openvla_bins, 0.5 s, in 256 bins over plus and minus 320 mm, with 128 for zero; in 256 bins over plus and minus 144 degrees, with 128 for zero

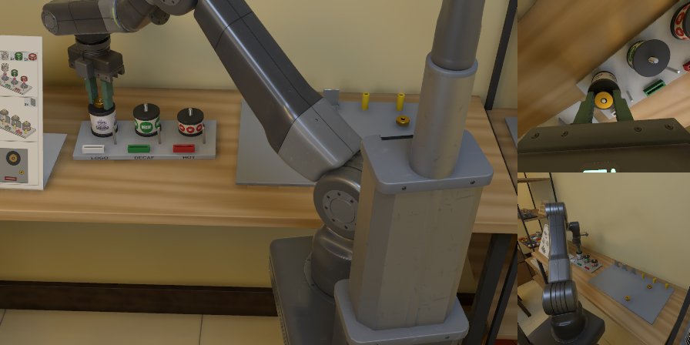R -337 -155 1609, -2 78 62, 85 34 -40, 30. Base. Camera 975, 1 -78 -62

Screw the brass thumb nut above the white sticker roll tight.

128 128 128 128 129 129 107 128 128 128
